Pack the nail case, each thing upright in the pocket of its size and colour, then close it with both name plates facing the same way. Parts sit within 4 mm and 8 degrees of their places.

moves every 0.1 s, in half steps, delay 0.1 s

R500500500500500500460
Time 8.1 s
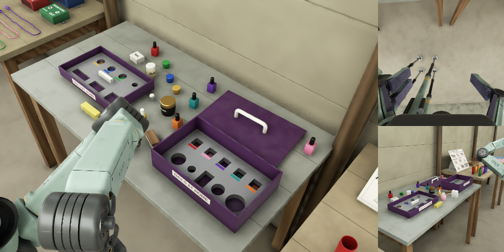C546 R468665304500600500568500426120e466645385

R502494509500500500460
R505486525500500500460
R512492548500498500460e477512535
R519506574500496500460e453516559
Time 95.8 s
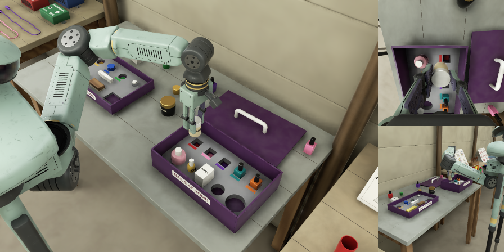C546 R510700436500600501570500572036e428652470

R543506397e582502485
R544506394e590518486
R544508394
R542510401
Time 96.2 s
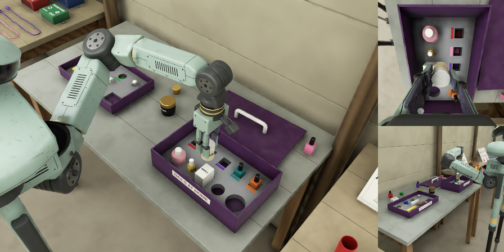C546 R519701414499600501570500572036e447652465

R533518422499500498500
R524530445
R512546471
R505556488
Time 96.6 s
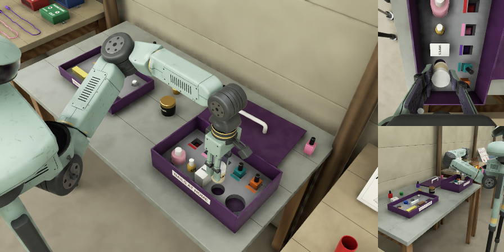C546 R525707401500600501570500572036e457653461

R502550499
R500538500
R500518500
hold
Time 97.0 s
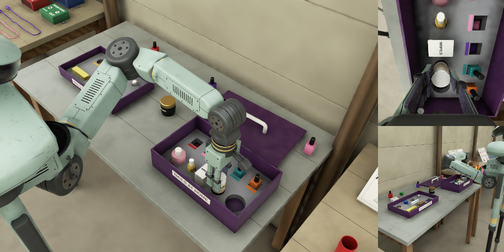C546 R525715401500600500570500572036e458656462

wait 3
R500500500
R500502500
R500506500
R500508500
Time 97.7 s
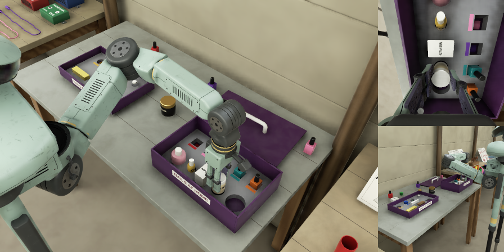C546 R525716401500600500570500572036e458656462

R500510500
R500512500
R500512500
R500512500
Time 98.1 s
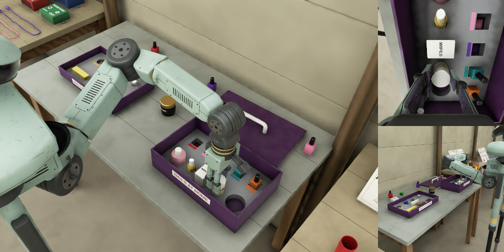C546 R525719401500600500570500572036e458658462

R500510500
R500512500
R500512500
R500510500
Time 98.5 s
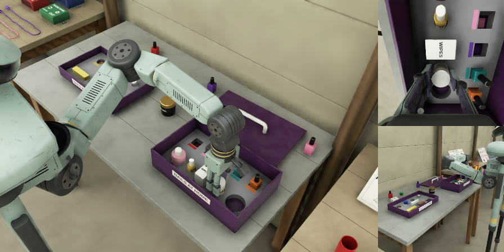C546 R525721401500600500570500572036e458658462

hold
hold
R500502500500500500510
hold
hold
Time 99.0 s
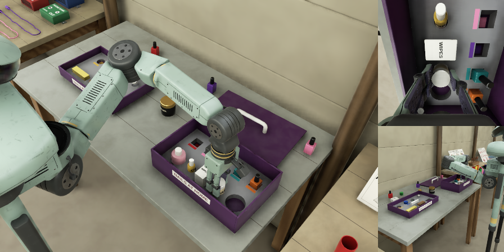C546 R525722401500600500570500572039e459659463

hold
hold
hold
R500480500
R498458501
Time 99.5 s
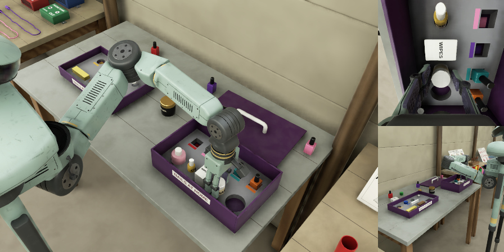C546 R525722401500600500570500572047e459659463

R495446512
R488450526500500500527
R476464555
R464476581
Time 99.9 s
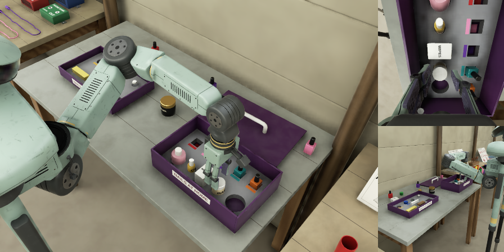C546 R524712404500600500570500572047e455655463

R456486596
R455490601
R455492601
R455492601
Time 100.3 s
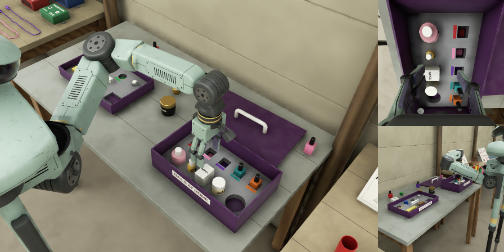C546 R514708425501600500570500572074e434657471

R452492604
R454492603
R454494603
R455498601
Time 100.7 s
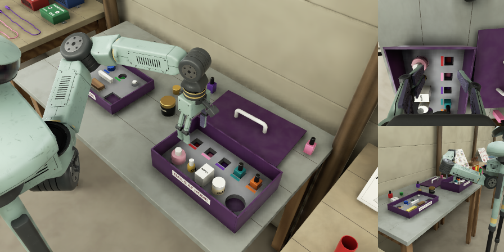C546 R504706447501600500570500572074e417661474

R455504601
R455508601
R454516603e446508496
R455522599e452494491
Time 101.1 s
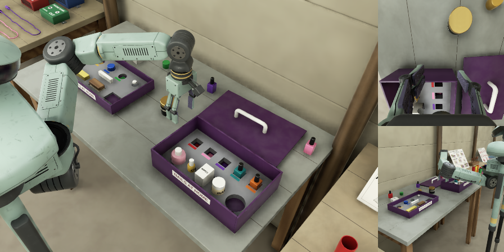C546 R496707466501600500570500572074e408664474

R460524592501500502500e462498493
R465522580
R472522566
R476518549
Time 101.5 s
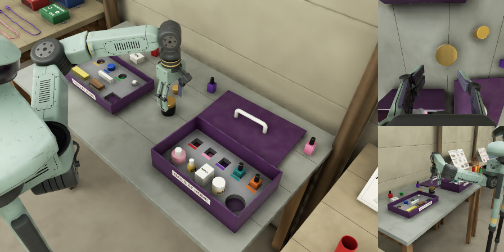C546 R488712485500600499570501572074e399665473

R488510526
R495504510
hold
hold
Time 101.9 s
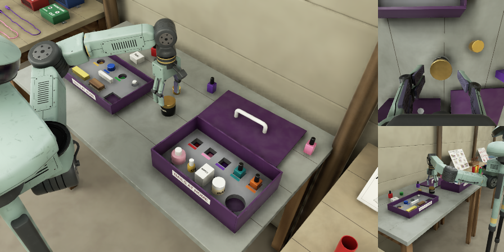C546 R484714491500600500570500572074e397667473

R500514500
R500530500500500500491
R500538500
R500534500
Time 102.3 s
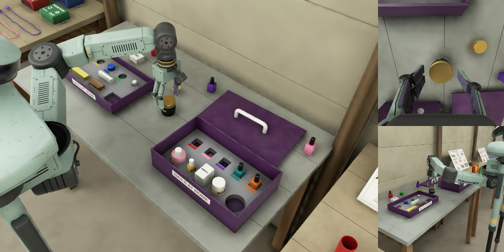C546 R484718491500600500570500572073e397668473

R500528500
R500520500
hold
R499502498
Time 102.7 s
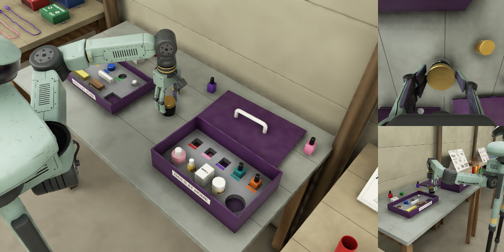C546 R484724491500600500570500572065e396671474

R500500500500500500486
R500500500
hold
hold
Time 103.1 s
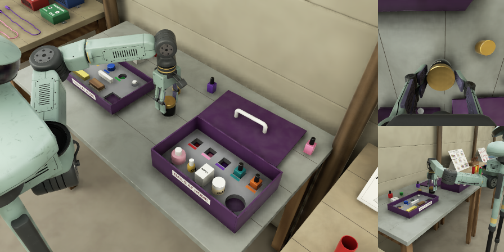C546 R484724491500600500570500572057e396671474

hold
hold
R500500500500500500495
hold
hold
